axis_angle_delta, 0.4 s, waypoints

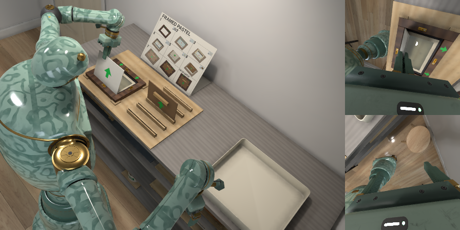R 362 -438 281, 0 1 -100, 1 -100 -1, 110. L 316 474 163, -31 -15 -94, 86 38 -34, 3. Base. Camera 85 -730 1162, 33 56 -76, 92 -36 13

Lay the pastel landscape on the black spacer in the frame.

right position: 0.0 0.0 0.0
left position: -0.2 -0.1 -0.1; rotation: 0.06 0.96 -0.26 0.3; gripper: 0.0
base: 0.0 0.0 0.0
